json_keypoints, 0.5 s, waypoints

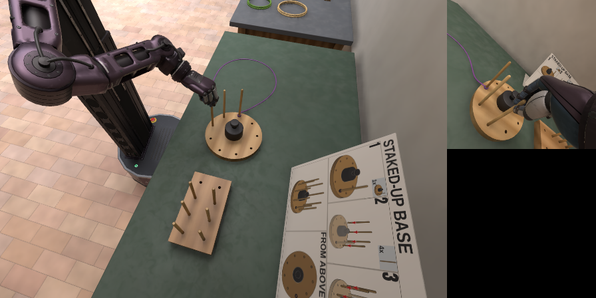R 437 -242 140, 20 -8 -98, 96 -19 22, 0, tips 13 35 104, 21 47 106, 5 45 105, -8 34 51, -18 34 47. Base. Camera 529 -703 628, -5 51 -86, 99 11 1
{"arm": {"points": [412.6, -232.3, 257.5, 427.6, -240.4, 138.3, 446.7, -244.1, 142.6], "thumb": [13.2, 34.6, 104.2], "index": [20.5, 47.0, 105.9], "middle": [5.1, 45.3, 104.8], "ring": [-8.1, 34.4, 51.4], "little": [-17.9, 34.0, 46.5]}, "base": [0.0, 0.0, 0.000]}

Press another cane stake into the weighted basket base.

{"arm": {"points": [411.9, -232.4, 258.5, 417.5, -238.7, 137.1, 455.7, -246.2, 145.9], "thumb": [12.6, 23.4, 105.0], "index": [20.0, 56.4, 105.4], "middle": [5.0, 55.4, 105.8], "ring": [-8.2, 33.4, 55.4], "little": [-18.0, 32.8, 49.9]}, "base": [-0.1, -0.1, 0.000]}
